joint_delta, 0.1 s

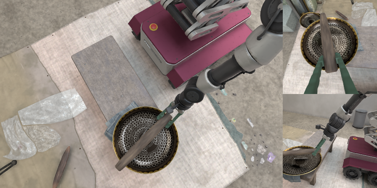R joints -65 96 -32 77 139 11 103, 517 380 120, 47 8 -88, 19 -98 1, 36. Torso joints 20. Camera 661 407 1023, -14 -21 -97, -83 56 0

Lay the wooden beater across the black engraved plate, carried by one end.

R527530536456486480493491
